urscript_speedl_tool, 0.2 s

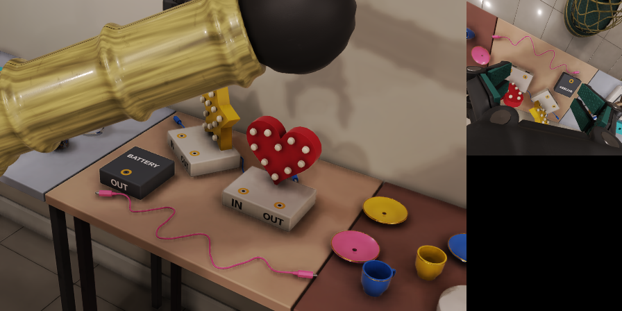R -59 455 1032, 0 100 0, -92 0 39, 112. Camera 819, 3 52 86, 100 -5 0

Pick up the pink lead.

speedl(in_tool([0.005, -0.008, 0.000, 0.00, 0.00, 0.01]), a=5)
rq_move(0)
